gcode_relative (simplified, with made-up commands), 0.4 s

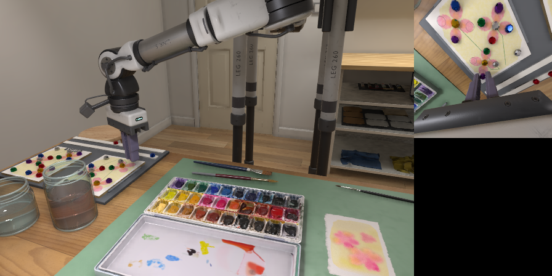R 595 -332 40, -1 0 -100, -48 -88 0, 12. Base. Camera 1180 48 350, -88 -28 -37, -29 96 -3

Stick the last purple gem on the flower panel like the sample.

G91 G1 X1.3 Y-0.5 Z-6.9 A0.0 B0.0 C0.0 S0.0
